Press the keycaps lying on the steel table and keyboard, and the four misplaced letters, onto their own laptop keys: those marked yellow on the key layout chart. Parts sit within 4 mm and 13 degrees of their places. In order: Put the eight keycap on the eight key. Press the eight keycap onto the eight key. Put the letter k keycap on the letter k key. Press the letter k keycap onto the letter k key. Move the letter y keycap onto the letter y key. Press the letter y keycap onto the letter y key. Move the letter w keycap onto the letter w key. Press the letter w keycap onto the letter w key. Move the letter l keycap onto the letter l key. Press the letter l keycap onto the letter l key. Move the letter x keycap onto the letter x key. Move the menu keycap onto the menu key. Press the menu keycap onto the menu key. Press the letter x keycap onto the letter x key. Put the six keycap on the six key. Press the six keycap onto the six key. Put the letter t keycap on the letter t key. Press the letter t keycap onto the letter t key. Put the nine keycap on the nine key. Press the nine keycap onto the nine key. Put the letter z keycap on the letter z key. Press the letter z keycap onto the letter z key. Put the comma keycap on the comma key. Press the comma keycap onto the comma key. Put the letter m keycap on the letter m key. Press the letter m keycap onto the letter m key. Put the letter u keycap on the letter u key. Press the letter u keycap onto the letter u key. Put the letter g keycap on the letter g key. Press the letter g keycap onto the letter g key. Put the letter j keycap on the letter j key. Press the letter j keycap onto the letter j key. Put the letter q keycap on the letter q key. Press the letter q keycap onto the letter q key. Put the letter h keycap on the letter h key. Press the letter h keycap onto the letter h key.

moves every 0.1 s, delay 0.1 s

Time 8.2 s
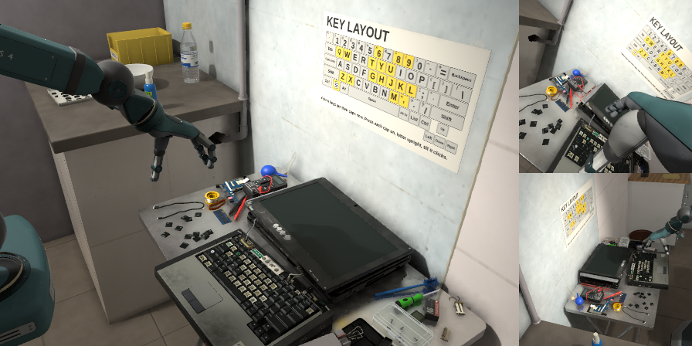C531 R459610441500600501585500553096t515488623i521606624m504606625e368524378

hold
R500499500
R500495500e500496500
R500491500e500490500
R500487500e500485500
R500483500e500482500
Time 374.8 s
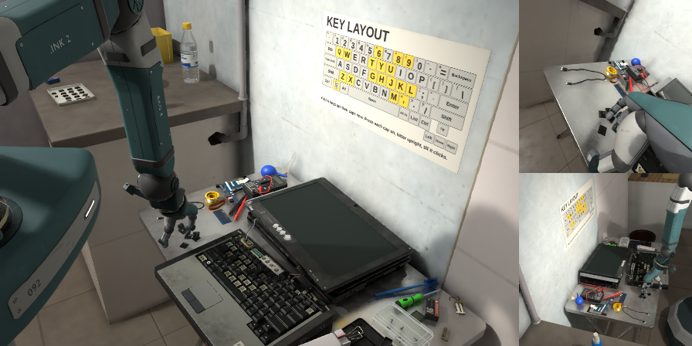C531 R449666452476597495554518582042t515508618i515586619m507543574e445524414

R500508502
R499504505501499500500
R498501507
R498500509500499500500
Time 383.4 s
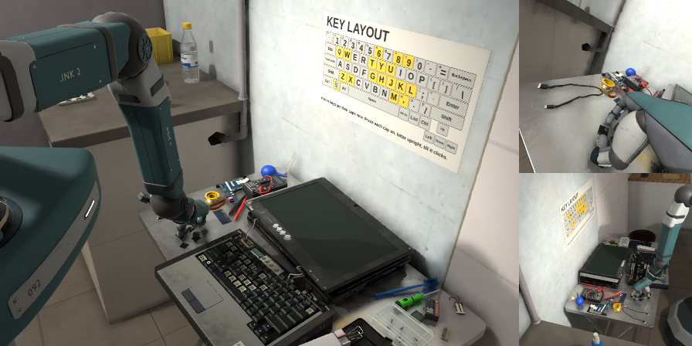C531 R454675472478596519559497580014t517527605i517566607m507544567e445541415

R499501499497494496500t501502501
R500500500494490493500t501503501i500496501
R500501501496493495500t501503500i501495500
R500502501499497498500t500504500i501495500
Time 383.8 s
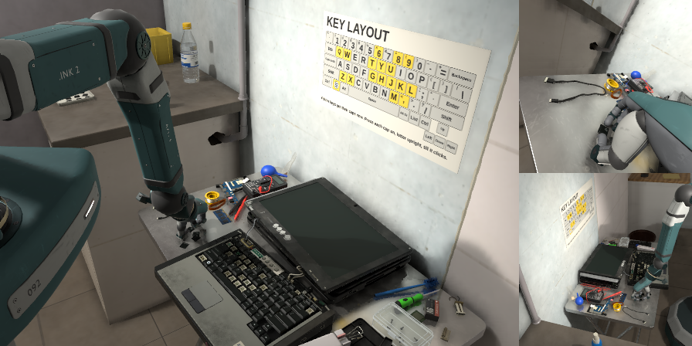C531 R454675471483598512551498586009t518529606i518562608m507543574e445540415

Ri501495500
Rt500500501i500499500
Rt500501499i500498498m500500498
Rm500500497
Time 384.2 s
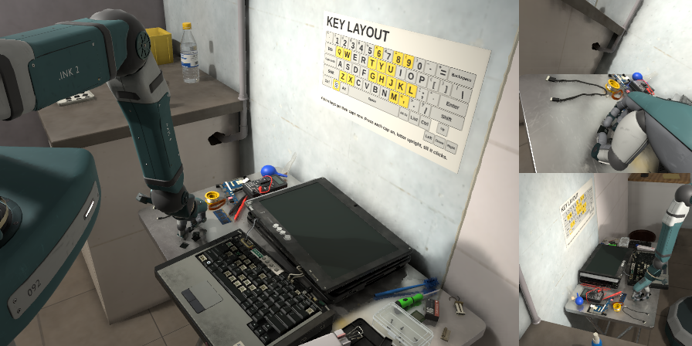C531 R454675472484598512550498586006t518530606i518559608m507543574e445540415

Rt500502499i501497498
Rm500500497
R500498500
R500493500
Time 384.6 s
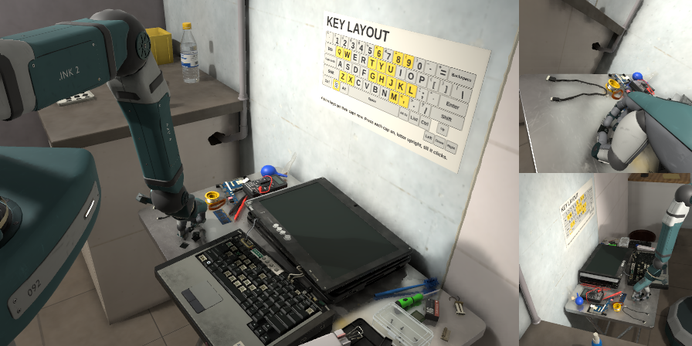C531 R454675471484598511550498587006t518531606i519560608m507543571e445540416

R500485499i500496499m500500498
R500479499
R500485500
hold
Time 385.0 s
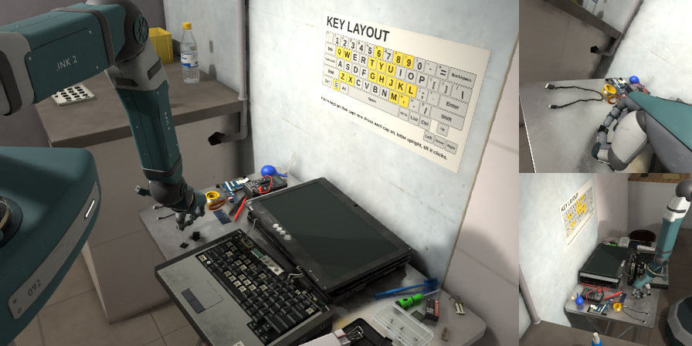C531 R454668471484598512550498586006t518531606i518560609m507543569e445534415

hold
hold
R500489492496495497500
R501480484492489493500
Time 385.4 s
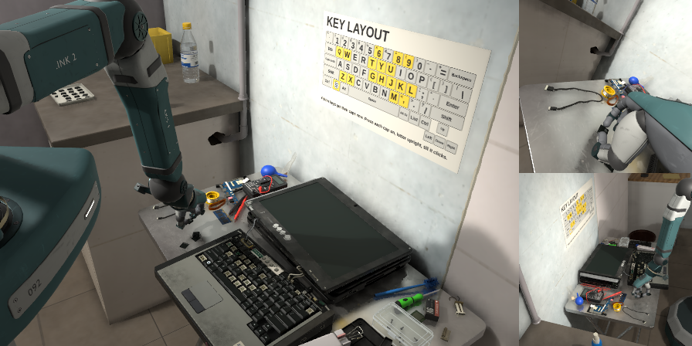C531 R454668471484598511549499587006t518531606i518560609m507543568e445533415

R501483481491487491500
R501491481491486492500
R501496482491486492500
R501499482491486493500
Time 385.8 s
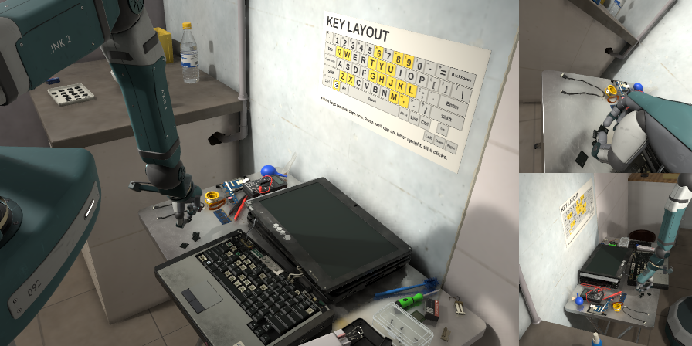C531 R455662462496600496531505595006t518531606i518560609m507543568e445523414

R501500482492486493500
R501500482492485493500
R501500482491485493500
R501500481492485494500
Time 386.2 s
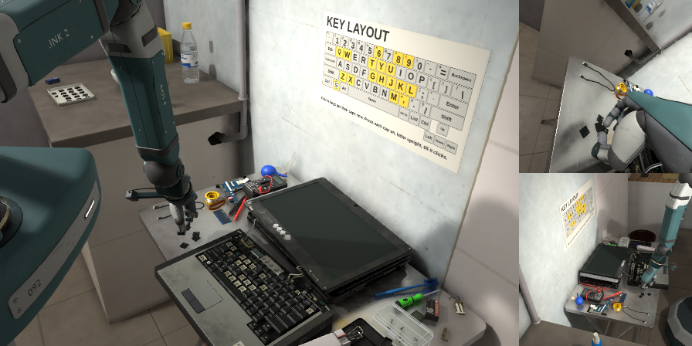C531 R456661454509598484510515598006t518531606i518560609m507543568e445520413

R501500481492485494500
R501500482492485495500
R501500482492485495500
R501499482492484495500
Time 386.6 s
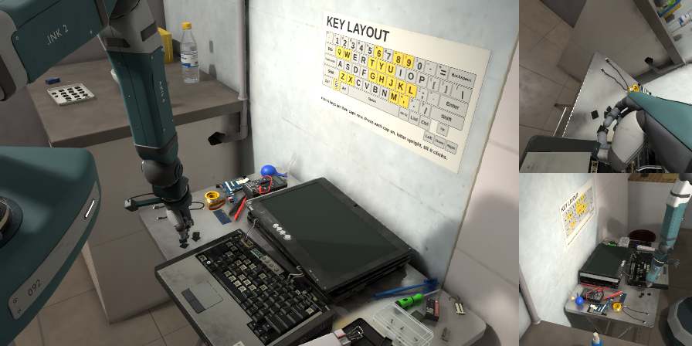C531 R457661446523594476490527596006t518531606i518560609m507543568e446518412

R501499481492484496500
R501500482492485496500
R501501481492484497500
R501500481492484497500
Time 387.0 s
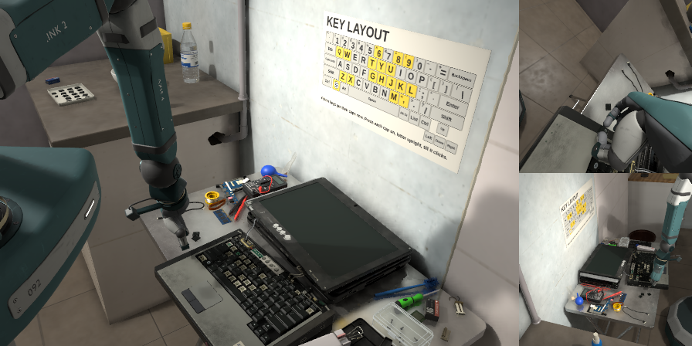C531 R457661437535589472469539587006t518531606i518560609m507543568e446516411

R501500482493484497500
R501500481493484498500
R501500481493484498500
R501501482493485498500
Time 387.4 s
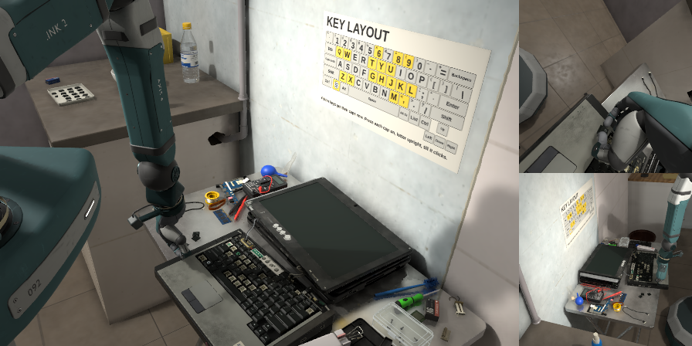C531 R458661429546585473451549572006t518531606i518560609m507543568e447515411

R501506488495489499500
R501510494
R501507498499499500500
hold
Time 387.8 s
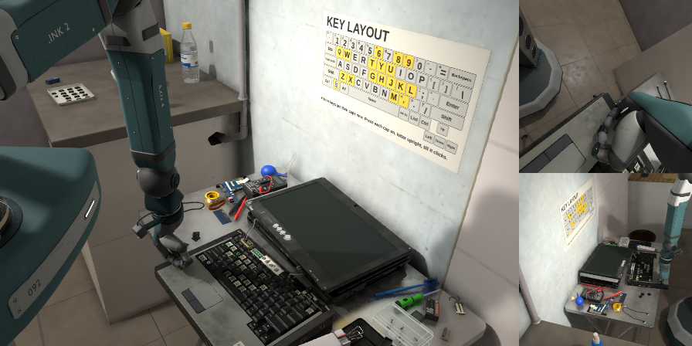C531 R459664425550583474443554562006t518531606i518560609m507543568e447517411

hold
Rt499501499i500497498
Rt500501500i500499500
Rt500499500i500501500
Rt500496501i500503500
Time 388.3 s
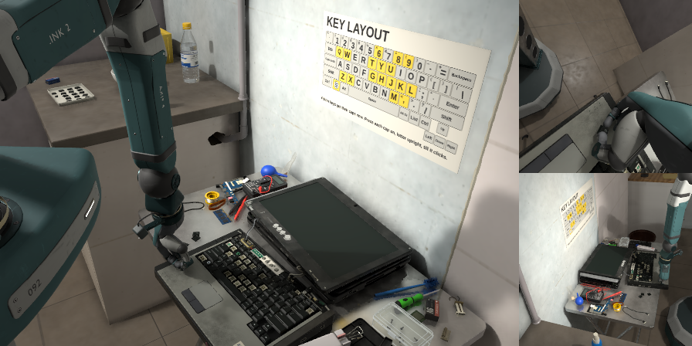C531 R459664425550583474443554562006t518531607i518560609m507543568e448517411

Rt500494501i500506500
Rt499494500i499509499m500500503
Rt499497499i499509499m500500504
R500501500i498509499m500500505
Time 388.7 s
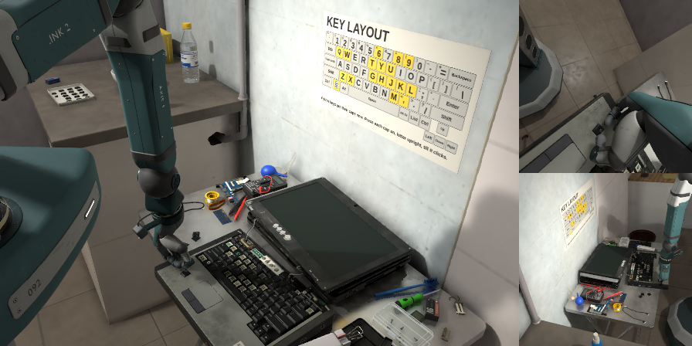C531 R459664425550583474443554562013t518526607i518564608m507543569e448517411

Ri499507500
Ri499506501
Ri499506502
hold
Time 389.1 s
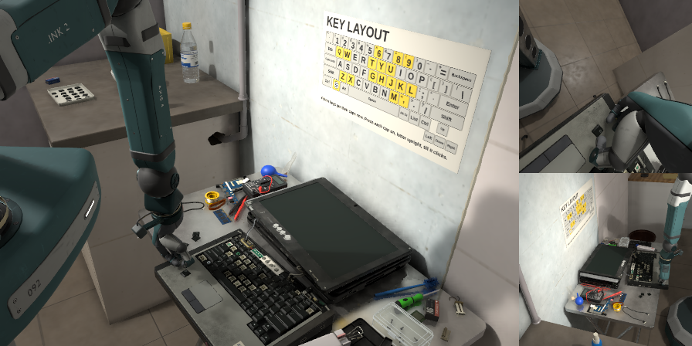C531 R458664425550583474443554562016t517525606i517569606m507543574e447517411

R501501499
R502495499
R502490499i499505502
R502492499i500499500
Ri501496500
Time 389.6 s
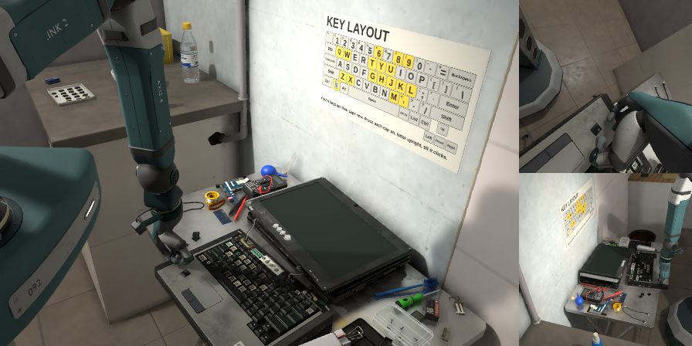C531 R458661425550583474443554562019t517525606i516574608m507543574e447515411

hold
R500500500
R500499500501502500500
R501499499505512501500t500501500i500498499m500500499
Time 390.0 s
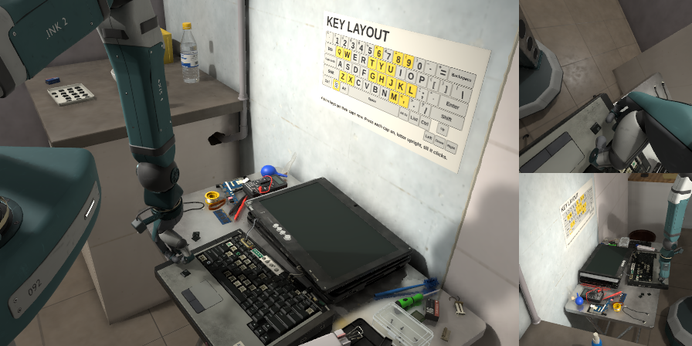C531 R458661425550583474443554562017t517525606i517570608m507543574e447514410

R503499498509523502500m499500501
R504499497510528503500i500497499m499500500
R504499497511529504500t500499500i499500500m500500501
R504499497512529504500t500501500i500498500m500500499
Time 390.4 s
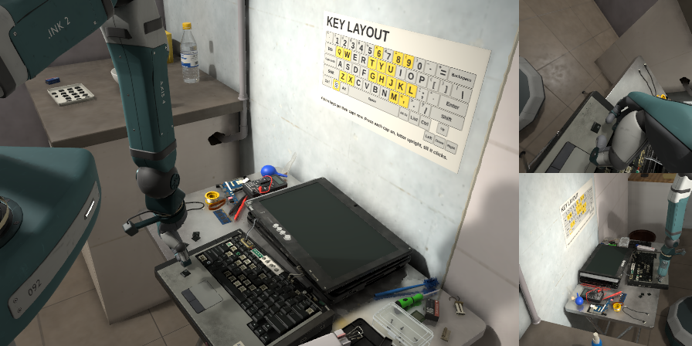C531 R459660424537588470467543584015t517526606i517568607m506543574e449513409

R503499497512528505500i500500501m500500501
R503500497512527506500t500501500
R504500497513527506500m500500501
R504499496513527507500
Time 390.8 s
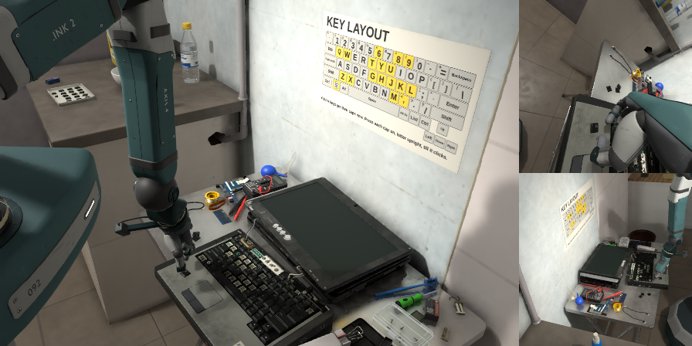C531 R460660423517595475504525597014t517526606i517568608m506543575e453514408

R504499497514527508500
R504500497515526508500
R503500496515525509500
R503500496515525510500
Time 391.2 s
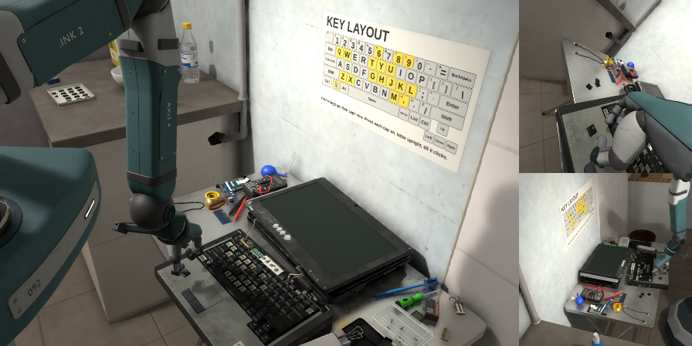C531 R461660422498600493541507591014t517526606i517568608m506543575e457517408

R503500496514523509500
R502500498509514506500
hold
hold
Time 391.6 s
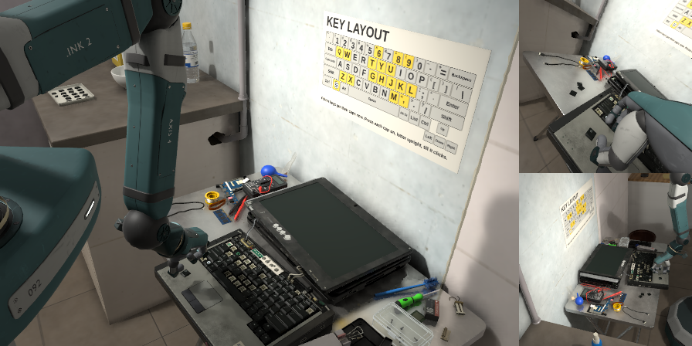C531 R461660422488599511564499577014t517526606i517568608m506543575e460522407

hold
R501500499
hold
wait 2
R497508502502501501500
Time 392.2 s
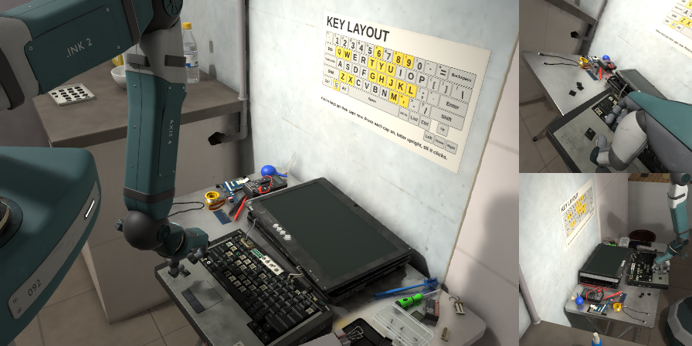C531 R461660422488599511564499577014t517526606i517568608m506543575e460523407

R494515504503501502500
R494516504502501502500
R496513503
R498510501
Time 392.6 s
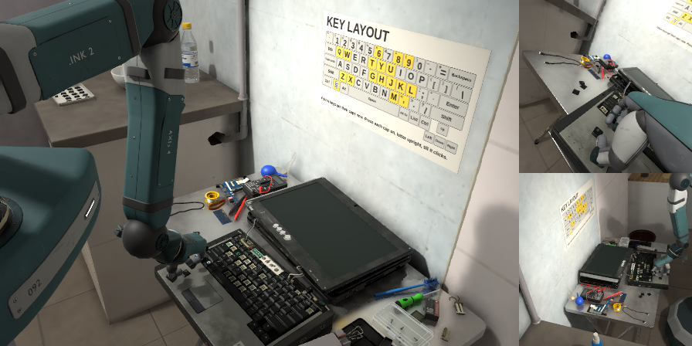C531 R459665423486598514565498576014t517526606i517568608m506543575e459528409

R500508501
R500504500
hold
Rt500499501
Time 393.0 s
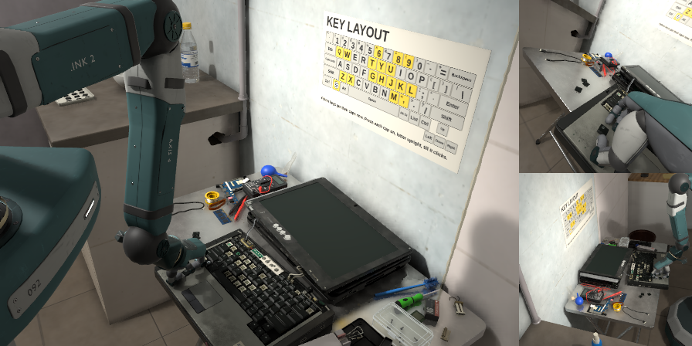C531 R459668424486598514565498576014t517527606i517568608m506543575e459532410

hold
Rt500504501i500495500
hold
Ri500495500
Rt500503500i501495500
Ri501495500
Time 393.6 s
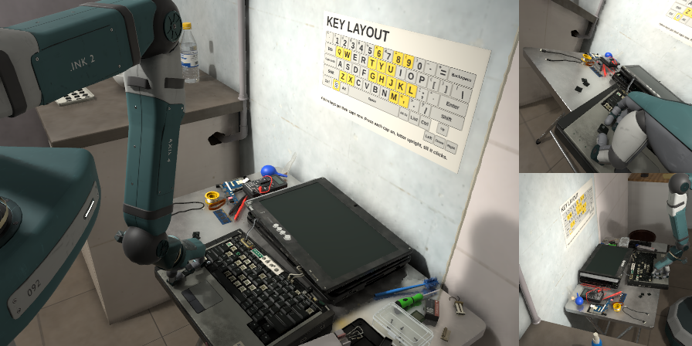C531 R459668423486598514565499576009t518529606i518563608m506543575e459532410

Ri501495500
Rt500503501i500495500
Rt500500499i500498499m500500499
Rt500501499m500500497
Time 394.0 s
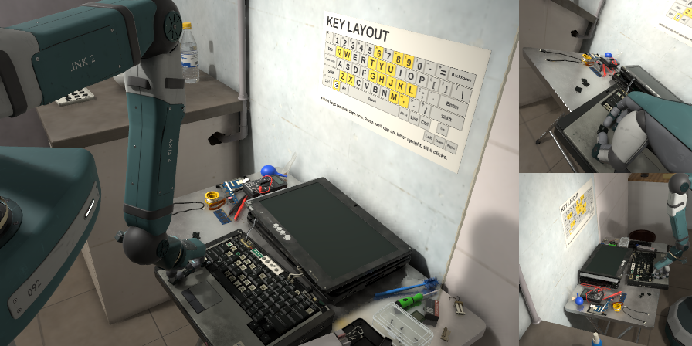C531 R459668424486598514565498576006t518531606i518559609m506543575e459532410

hold
R500501500m500500497
R500498500m500500497
R500493500
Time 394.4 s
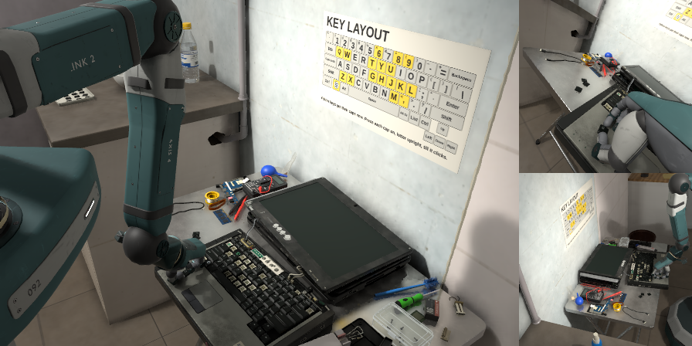C531 R459668424486598514565498576006t518531606i518560608m506543572e459532410

R500484499m500501498
R500479499
R500486500
R500495500
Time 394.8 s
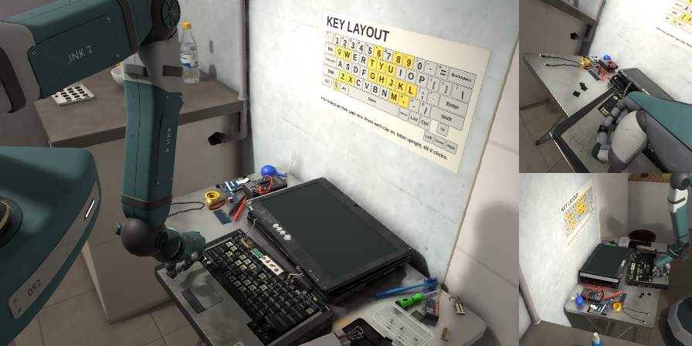C531 R459662423486598514565498576006t518531606i518560608m506544569e459526409

hold
hold
R520500499500505500500
R541500498500510500500
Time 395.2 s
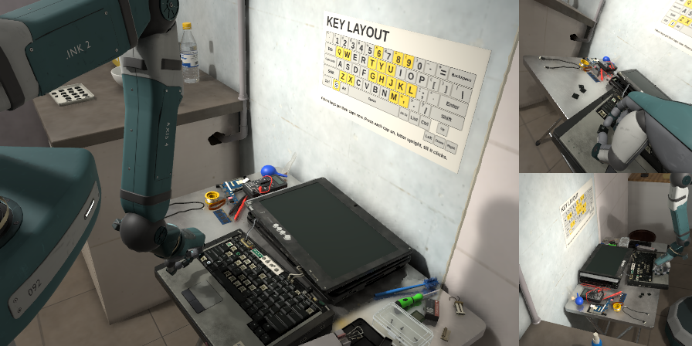C531 R459661423486598514565498576006t518531606i518560608m506544569e459524409

R549500496499511500500
R549501496499510499500
R548507496499510499500
R544512495499509499500
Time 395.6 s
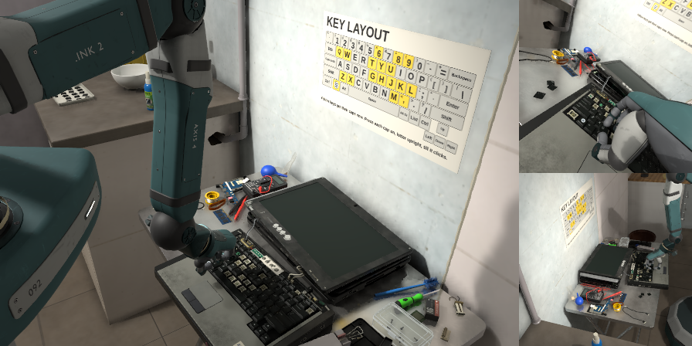C531 R478661423489598515576499565006t518531606i518560608m506544569e470523401

R528509496
hold
hold
R501500499
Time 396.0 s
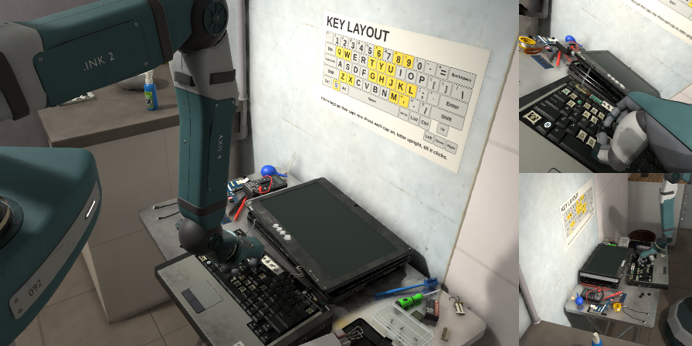C531 R490665422490598515581499559006t518531606i518560608m506544569e477526397

hold
hold
hold
R500502499
R501505499
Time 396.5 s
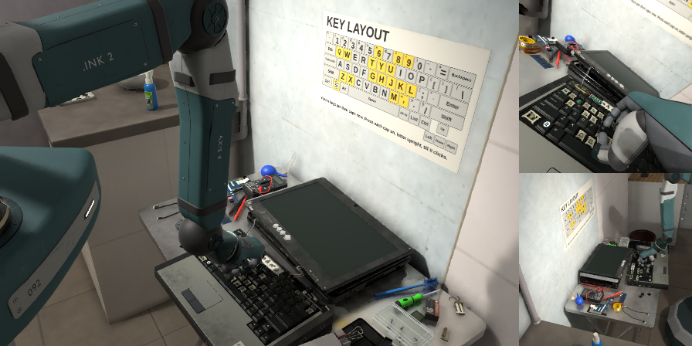C531 R490665421491598515581499559006t518531606i518560608m506544569e477526397

R501505499
R500504499
R500503500
R500501500
